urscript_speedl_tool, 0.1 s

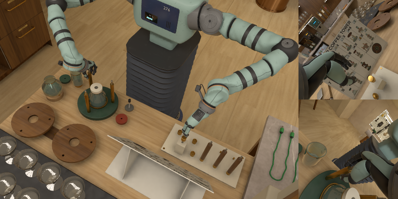R -218 963 881, 2 100 -1, 48 0 88, 23, tips 13 21 104, 18 57 105, 3 58 105. L 231 884 542, 0 100 0, 69 0 73, 30, tips 10 -18 104, 17 -61 106, 3 -61 105. Base. Camera 1115, 6 79 61, 100 -8 0

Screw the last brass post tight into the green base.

speedl(in_tool([0.000, -0.004, -0.003, -0.02, 0.00, -2.10]), a=5) # right
rq_move(182) # right
set_thumb([0.000, 0.000, 0.000]) # right
set_index([0.000, 0.000, 0.000]) # right
set_middle([0.000, 0.000, 0.000]) # right
speedl(in_tool([0.000, 0.000, 0.000, 0.00, 0.00, 0.00]), a=5) # left
rq_move(160) # left
set_thumb([0.000, 0.000, 0.000]) # left
set_index([0.000, 0.000, 0.000]) # left
set_middle([0.000, 0.000, 0.000]) # left
set_base([0.000, 0.000, 0.00])
